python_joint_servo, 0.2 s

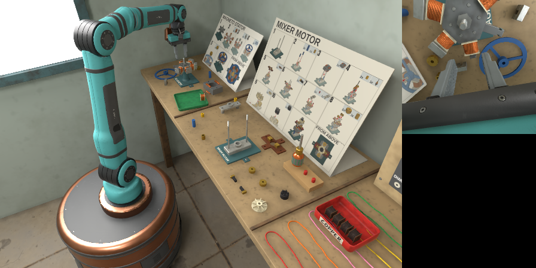R joints -64 4 98 0 77 -52, 340 575 129, 0 0 -100, -90 -45 0, 40. Camera 545 -952 802, -7 78 -63, 100 3 -7
arm.servo_j([-1.120, 0.078, 1.711, -0.002, 1.350, -0.912])
arm.gripper.move(0.040)

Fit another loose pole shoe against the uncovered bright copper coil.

arm.servo_j([-1.151, 0.167, 1.657, -0.002, 1.318, -0.885])
arm.gripper.move(0.044)
